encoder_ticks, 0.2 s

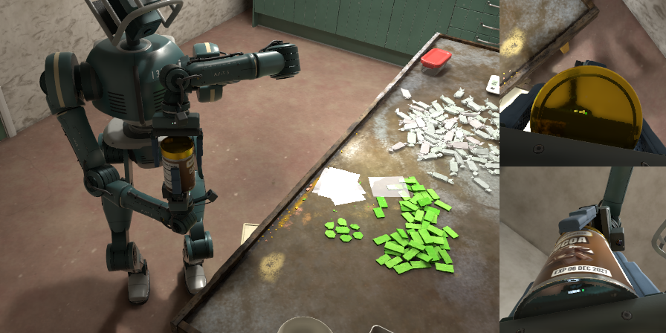R joints 36 -14 -50 58 19 89 -150, 432 86 305, -1 -1 100, -98 18 -1, 76. L joints 122 34 -96 111 102 -85 68, 431 89 305, 31 -5 -95, -14 -99 1, 95. Torso joints 326. Camera 1391 68 1060, -76 16 -63, 19 98 2
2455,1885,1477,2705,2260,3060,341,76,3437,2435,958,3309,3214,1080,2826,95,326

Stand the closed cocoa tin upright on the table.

2455,1885,1477,2707,2260,3058,341,66,3458,2457,949,3385,3129,1117,2890,95,326
